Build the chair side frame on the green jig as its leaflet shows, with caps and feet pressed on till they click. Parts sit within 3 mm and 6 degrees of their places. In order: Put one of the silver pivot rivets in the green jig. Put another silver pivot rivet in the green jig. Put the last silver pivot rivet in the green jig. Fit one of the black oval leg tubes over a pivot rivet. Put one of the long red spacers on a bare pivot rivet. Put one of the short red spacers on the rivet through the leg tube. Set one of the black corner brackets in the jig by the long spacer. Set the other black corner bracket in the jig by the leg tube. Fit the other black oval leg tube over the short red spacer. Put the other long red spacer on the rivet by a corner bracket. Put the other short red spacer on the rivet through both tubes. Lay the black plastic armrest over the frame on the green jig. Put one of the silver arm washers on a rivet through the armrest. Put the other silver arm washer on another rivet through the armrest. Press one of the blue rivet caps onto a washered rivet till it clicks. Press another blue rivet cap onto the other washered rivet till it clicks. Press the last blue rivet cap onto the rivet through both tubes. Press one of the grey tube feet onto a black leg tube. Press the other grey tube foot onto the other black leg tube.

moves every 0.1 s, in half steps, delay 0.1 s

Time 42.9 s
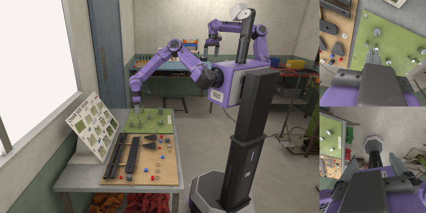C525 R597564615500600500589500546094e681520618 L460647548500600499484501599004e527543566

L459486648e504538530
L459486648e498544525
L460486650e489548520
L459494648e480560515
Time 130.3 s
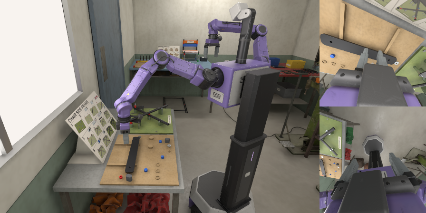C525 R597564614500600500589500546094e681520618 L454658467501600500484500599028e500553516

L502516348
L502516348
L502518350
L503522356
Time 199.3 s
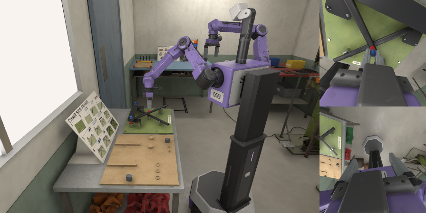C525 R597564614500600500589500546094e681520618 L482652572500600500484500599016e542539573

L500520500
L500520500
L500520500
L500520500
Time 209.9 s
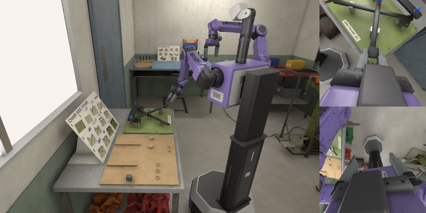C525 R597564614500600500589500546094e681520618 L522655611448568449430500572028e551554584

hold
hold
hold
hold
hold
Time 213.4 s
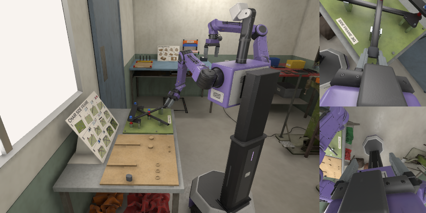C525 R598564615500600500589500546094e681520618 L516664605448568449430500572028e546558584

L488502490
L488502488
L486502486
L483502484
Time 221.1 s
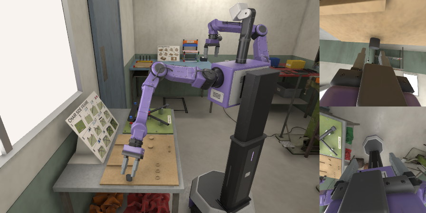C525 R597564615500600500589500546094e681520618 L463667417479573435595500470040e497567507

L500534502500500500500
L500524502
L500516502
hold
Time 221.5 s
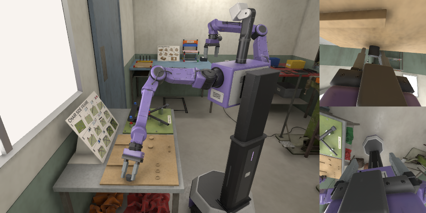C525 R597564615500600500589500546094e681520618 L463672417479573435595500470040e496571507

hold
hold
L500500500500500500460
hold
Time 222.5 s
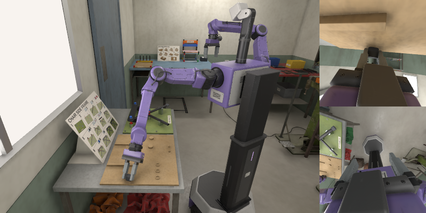C525 R597564615500600500589500546094e681520618 L462671417479573435595500470028e497570507

L502418500
L502400500
L504394497
L504410497
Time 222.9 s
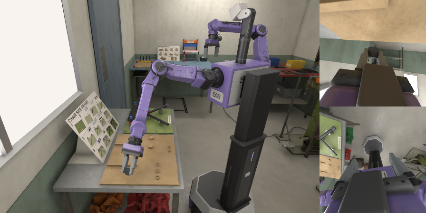C525 R597564615500600500589500546094e681520618 L462659417479573435595501470028e499558508

L504432497
L502462498
hold
hold
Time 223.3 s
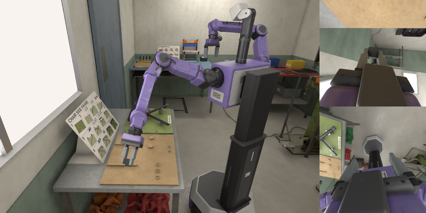C525 R598564615500600500589500546094e681520618 L463648417479573435595501470028e502551508

hold
hold
hold
B499500505
B498500515
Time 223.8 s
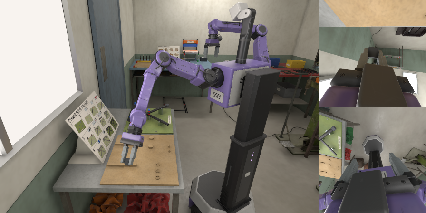C525 R597564614500600500588500547094e681520618 L463648417479573435595500470028e502551507

L502500498 B497500529
R499498496 L503500495 B495500541
R497498496 L503502493 B493500552
B492500561
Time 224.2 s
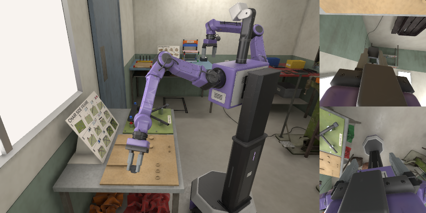C525 R590564609500600500583500555094e672520621 L477648398486573433598500480028e506551493

R499500496 L503500495 B491499569
B491499576
B490499581
L502500500 B490499584
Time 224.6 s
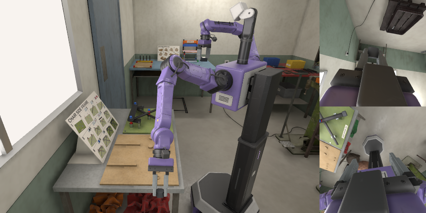C525 R576564596500600500570500571094e655520624 L510648366500573432600500500028e519551465

L502500500 B489499585
B489499585
B489499583
B490499579
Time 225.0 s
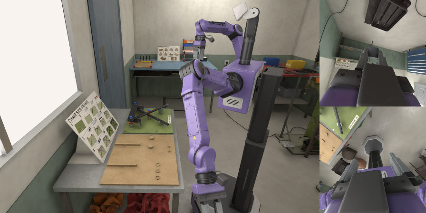C525 R565564577500600500551500586094e635520624 L554648338516573434597500524028e540551436

B491499572
B492499565
L498498502 B493499556
B494500546
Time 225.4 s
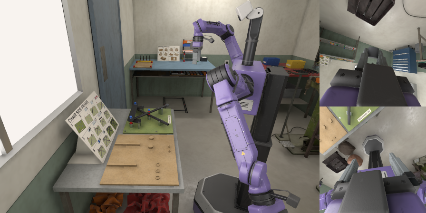C525 R560564561500600500535500594094e619520620 L593648325528573438591500541028e561551418

B496500535
R501500504 L496498503 B497500523
B499500511
L494498503
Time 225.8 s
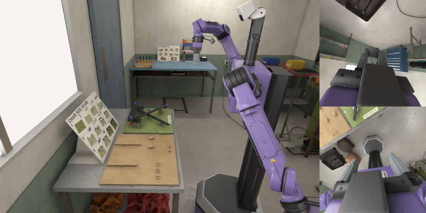C525 R559564555500600500528500596094e614520618 L609648322532573440588500548028e570551413

hold
hold
hold
hold
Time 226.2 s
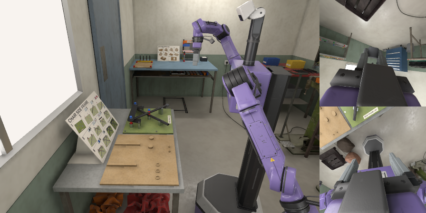C525 R559565556500600500528500596094e614520618 L608648322532573440588500548028e569551413

L496494511502500502500
L485488524505498503500
L470488555511498506500
L454492582518496510500
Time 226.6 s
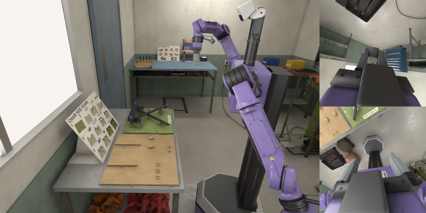C525 R559564555500600500528500596094e614520618 L606647325532575442588501548028e569548415

L440500610522496511500
L429506624524496513500
L425510633526496514500
L423512637529494516500
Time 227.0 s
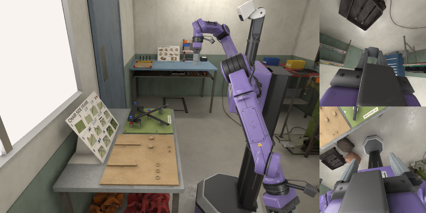C525 R559564556500600500528500596094e614520618 L596647343527583451587501550028e568538423

L424514639529494516500
L424514639529494516500
L424514639527496516500
L424512639527496516500
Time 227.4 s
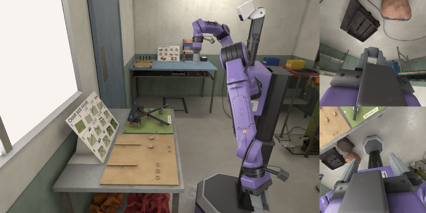C525 R559564556500600500528500596094e614520618 L584649364521591465585500553028e569530431

L424512641527496516500
L424512641529494516500
L424512641529494518500e517470532
L426512640527494518500e518474528
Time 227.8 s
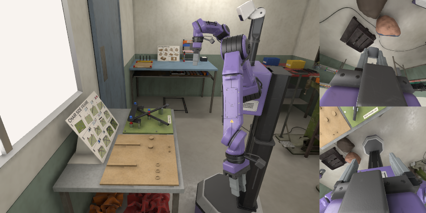C525 R559564556500600500528500596094e614520618 L572651386514597478583500555028e571524437

L426512640527496518500
L426512642527496518500
L428510642527496518500
L428510642527496518500
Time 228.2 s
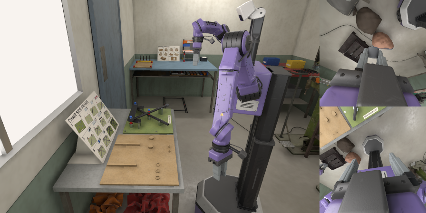C525 R559564556500600500528500596094e614520618 L561653408505600492582500557028e573521441

L430510644527494518500
L430508644527494518500
L433508646527494518500
L433508646527496520500
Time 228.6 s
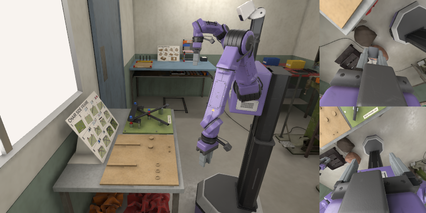C525 R559564556500600500528500596094e614520618 L550655430496600506580500560028e575520441

L435508645527496520500
L435508645527496520500
L435506645525494520500
L437506647525494520500
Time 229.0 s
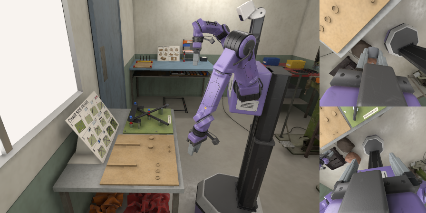C525 R559564556500600500528500596094e614520618 L540656453485597519579500562028e574523437

L441506648525494520500
L445506650525494520500
L452506651527494520500e454572452
L456504652526496522500e449586453
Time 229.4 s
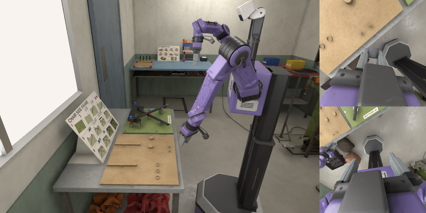C525 R559564556500600500528500596094e614520618 L531657476475592530577500564028e567530432

L460504654526496522500
L464502653526496522500
L470502654525494520500
L472502654525494520500
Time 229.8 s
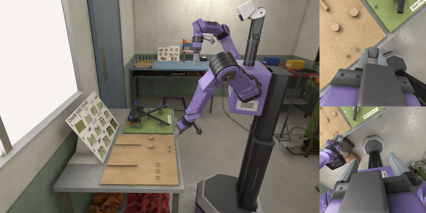C525 R559564556500600500528500596094e614520618 L526658500464584541576501565028e557545428

L478502651525494520500
L481504642523494521500
L486504625521496519500
L489506603518496515500e453566553
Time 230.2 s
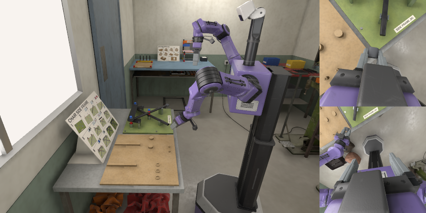C525 R559564556500600500528500596094e614520618 L522659522455575549574501568028e545559436

L491506576514498512500e468552541
L494508553511498508500
L497506531
L498506516
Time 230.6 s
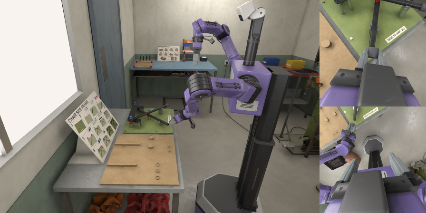C525 R559564556500600500528500596094e614520618 L521660532450569553573500569028e541566442

hold
hold
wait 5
L500502500
L498506498
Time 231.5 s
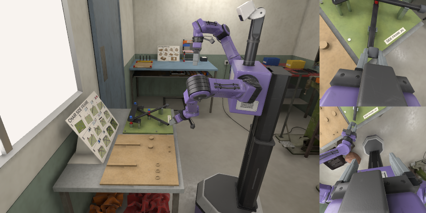C525 R559564556500600500528500596094e614520618 L521661533450568553573500569028e541566443

L498510498
L498514498500498500500
L498514498
L496514499
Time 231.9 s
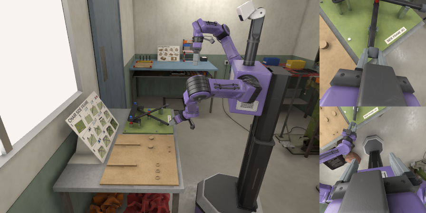C525 R559564556500600500528500596094e614520618 L521662533450568553572500569028e540568443

L495514497
L497516496
L497514496
L497514496500498500500
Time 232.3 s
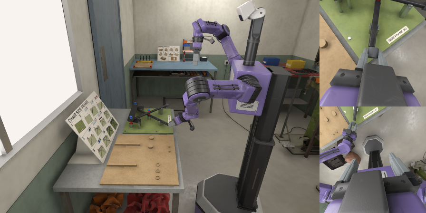C525 R559564556500600500528500596094e614520618 L520665533449568553572500569028e540570443

L496514499
L496514499
L494514501
L494512503
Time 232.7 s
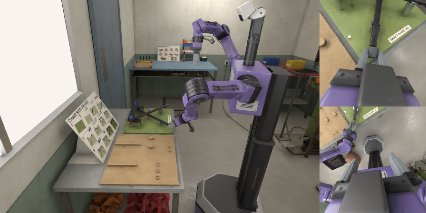C525 R559564556500600500528500596094e614520618 L520667532449568552571500570028e539571444

L493510505
L491508507
L489504508
L489502510
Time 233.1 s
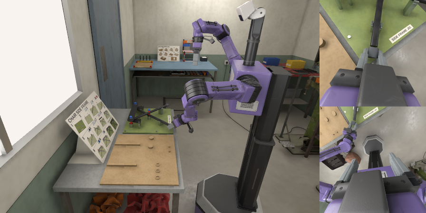C525 R559564556500600500528500596094e614520618 L518669533449568552572500570028e539572445

L489500510
L489500510
L489500510
L490500512
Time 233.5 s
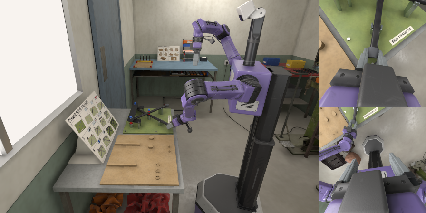C525 R559564556500600500528500596094e614520618 L517669534449568552572500570028e539572447

L486502514
L490502514
L489502510
L491502509
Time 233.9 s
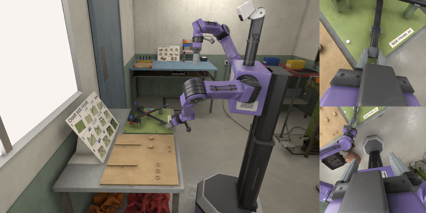C525 R559564556500600500528500596094e614520618 L515669536449568552571500570028e538572449

L489502510
L489502510
L489502510
L488502512
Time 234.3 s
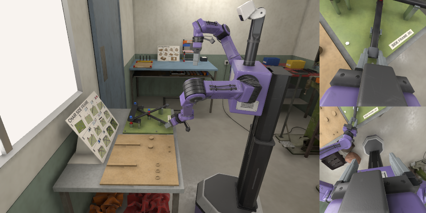C525 R559564555500600500528500596094e614520618 L515669537449568552571500570028e538572450

L486502514
L482502515
L496502503
hold
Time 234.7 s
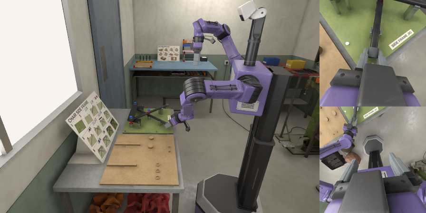C525 R559564555500600500528500596094e614520618 L514669537449568552571500570028e538572450

hold
hold
hold
hold
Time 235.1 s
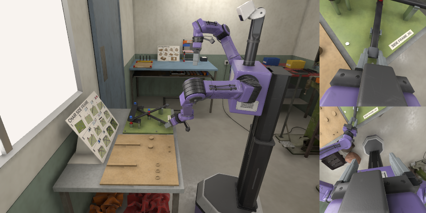C525 R559564556500600500528500596094e614520618 L514669537449568552571500570028e538572450

L498504500
L498504500498500498512
hold
hold
